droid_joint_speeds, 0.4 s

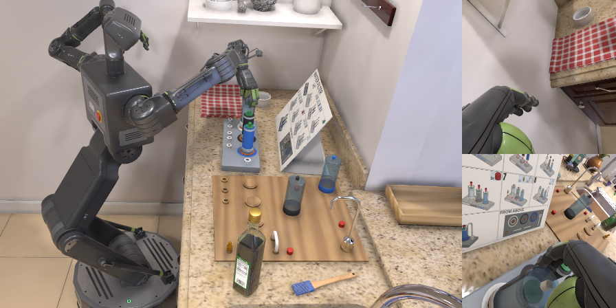R joints 113 0 -118 57 102 -111 140, 552 -100 158, 0 -1 -100, -8 -100 1, 52, tips 14 13 124, 23 80 126, 5 80 126, -10 43 56, -22 42 51. L joints 112 107 -61 131 103 -98 27, 261 405 250, 0 -1 -100, -100 0 0, 96, tips 15 12 123, 21 -106 124, 4 -106 125, -13 -107 122, -28 -104 102. Torso joints 420. Base. Camera -466 -1403 1022, 48 67 -57, 83 -55 7

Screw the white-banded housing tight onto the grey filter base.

[-0.01, -0.01, 0.00, 0.00, 0.00, 0.00, 0.02, 0.62, 0.000, 0.000, 0.000, 0.000, 0.000, 0.000, 0.000, 0.000, 0.000, 0.000, 0.000, 0.000, 0.000, 0.000, 0.000, 0.00, 0.00, 0.00, 0.00, 0.00, 0.00, 0.00, 0.00, 0.000, 0.000, 0.000, 0.000, 0.000, 0.000, 0.000, 0.000, 0.000, 0.000, 0.000, 0.000, 0.000, 0.000, 0.000, 0.000, 0.000, 0.000, 0.000]
